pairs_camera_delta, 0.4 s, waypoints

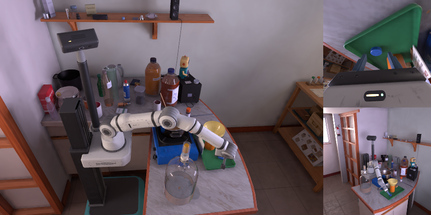R 388 312 1332, 9 37 93, -97 -19 17, 62. Base. Camera 2037, 4 -77 -63

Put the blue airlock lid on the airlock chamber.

position x=+6 y=-2 z=+20 | base forward=+0 left=+0 turn_left=+0.0
